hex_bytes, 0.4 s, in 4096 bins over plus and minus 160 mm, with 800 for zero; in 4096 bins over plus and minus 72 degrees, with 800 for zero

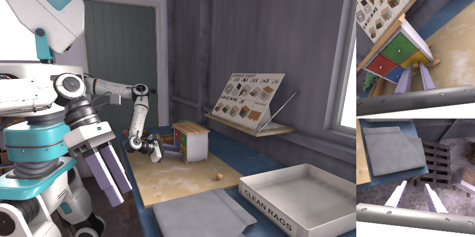R -130 265 413, 44 88 -16, -5 -15 -99, 55. L 2 394 972, 77 35 54, 29 55 -78, 25. Base. Camera 448, 0 22 98, 100 0 0

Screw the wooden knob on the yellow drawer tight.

80080080080080080092F80C80F8068AD7F5979B0E800800800
